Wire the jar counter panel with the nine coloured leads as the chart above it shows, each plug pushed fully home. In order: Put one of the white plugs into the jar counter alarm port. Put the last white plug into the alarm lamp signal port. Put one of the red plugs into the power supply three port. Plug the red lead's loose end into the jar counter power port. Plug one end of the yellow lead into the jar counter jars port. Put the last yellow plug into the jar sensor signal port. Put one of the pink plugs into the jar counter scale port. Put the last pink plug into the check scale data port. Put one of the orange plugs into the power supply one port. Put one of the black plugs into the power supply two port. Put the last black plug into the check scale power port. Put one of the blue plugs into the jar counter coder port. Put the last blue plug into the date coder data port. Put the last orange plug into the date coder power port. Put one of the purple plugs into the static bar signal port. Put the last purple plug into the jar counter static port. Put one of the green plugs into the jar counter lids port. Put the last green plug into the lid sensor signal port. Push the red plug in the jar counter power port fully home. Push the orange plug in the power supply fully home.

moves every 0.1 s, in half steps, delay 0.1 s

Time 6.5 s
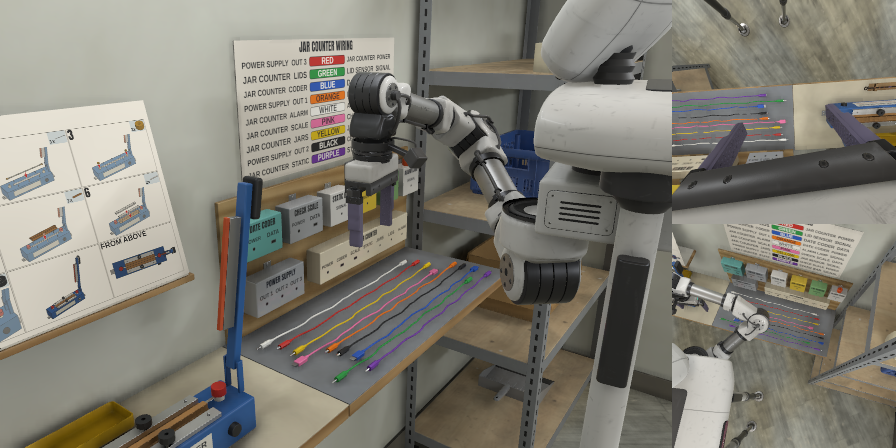C519 R511583479499600500454500411110e565554545

hold
B499498500
B498493500
B496485500
B495478500
B493471500
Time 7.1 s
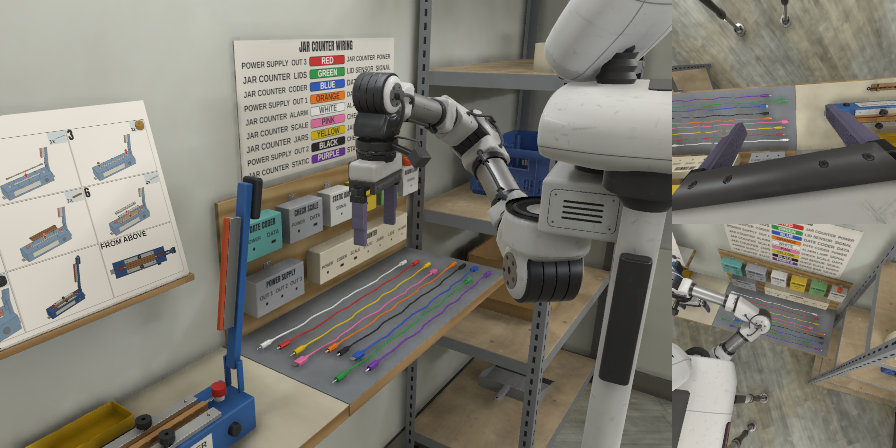C519 R514583482499600500454500411110e569554549

B491466500
B489462500
B489459500
B489458500
B489458500
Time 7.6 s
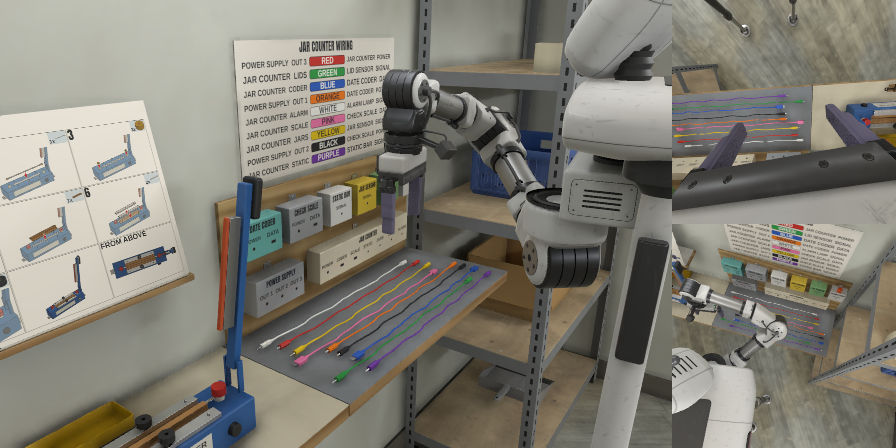C519 R528583497499600500454500411110e582554564

B489460500
B490462501
B491466501
B493472500
B495479500
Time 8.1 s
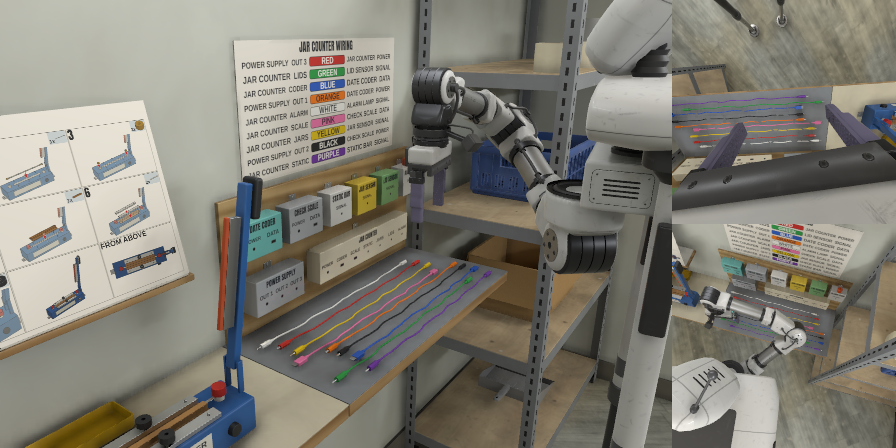C519 R540583510499600500454500411110e593554575

B497486500
B498493500
hold
hold
hold
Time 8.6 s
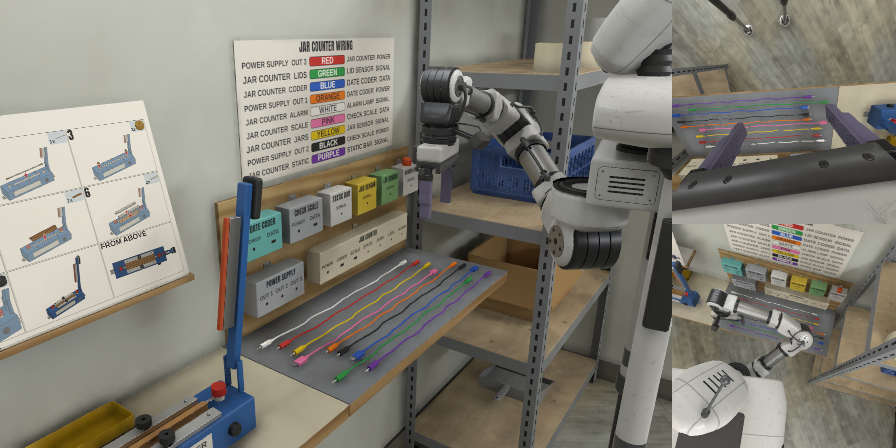C519 R543583514499600500454500411110e597554581

hold
hold
hold
R501504508500508498489
R500510520498516498479
R502516530496524496500
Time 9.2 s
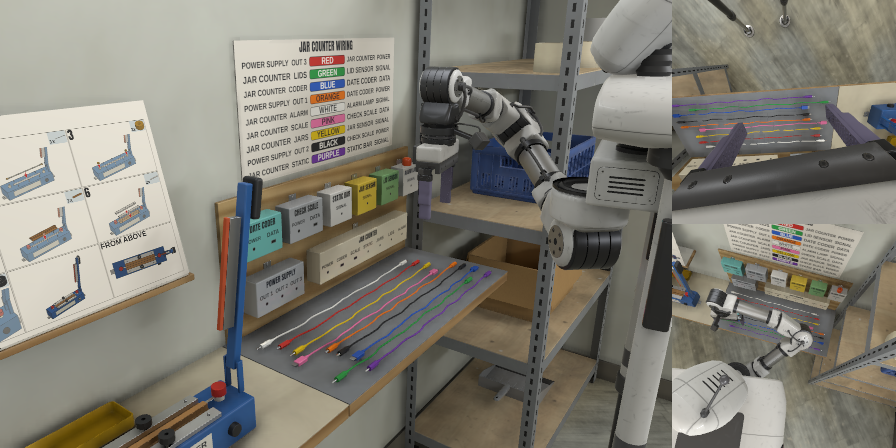C519 R543584515500600500451500413110e599554581

R501520536496532494468
R501520540496536494500
R501520542495538494484
R503520540493540493500
R503522538493540493490e544506504
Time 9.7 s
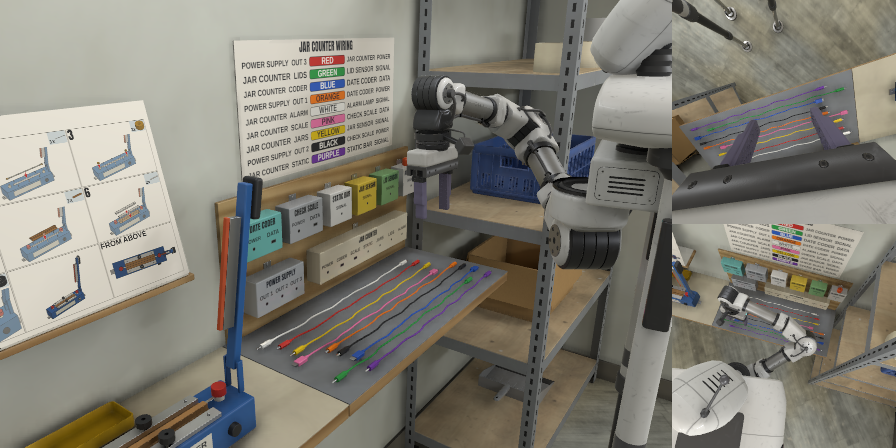C519 R543588524504600496430500429067e606557583

R501520538494540496500
R501520538494540496489
R501520538492540495500
R501520538492540495500
R499518538492540497500
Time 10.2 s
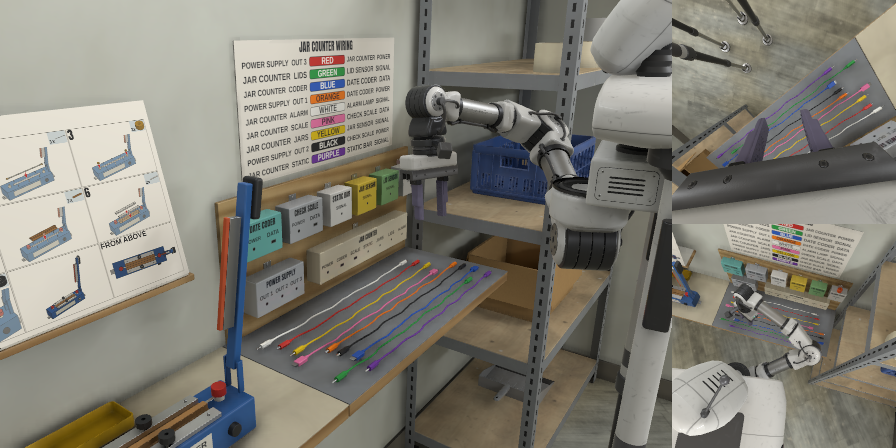C519 R544594534506599487409500458046e616559584

R499518536492538497500
R499520536492538499500
R501520538492540499500e542508497
R501520538492540499500e543506495
R501520538492540499500
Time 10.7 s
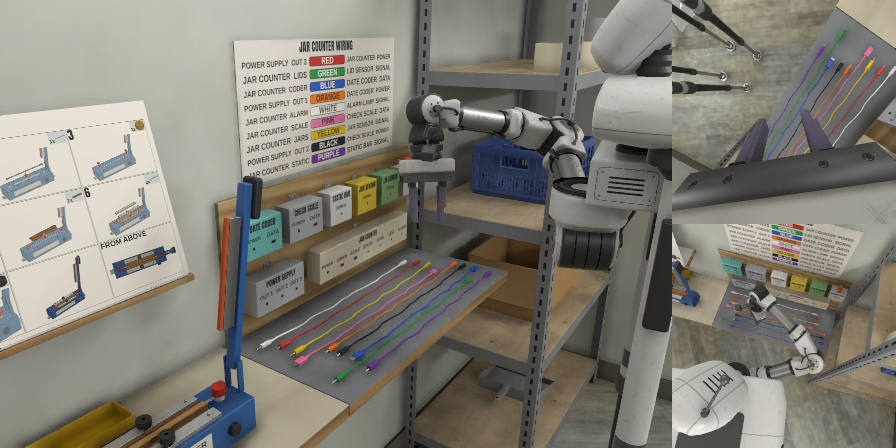C519 R544599544501597478400500495046e628563584

R499520538492540501500
R499518538492540501500
R499518538492538501500
R499520538492538503500
R499520538492540503500
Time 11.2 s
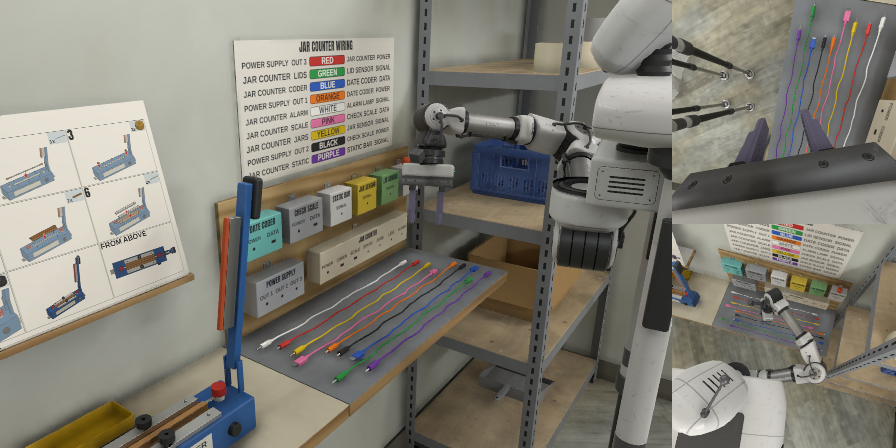C519 R544604554491596472404500530046e638567583

R501520540492540503500
R501520540492540503500
R501520538494540505500e539506485
R501520540494540505500
R501518540494540505500
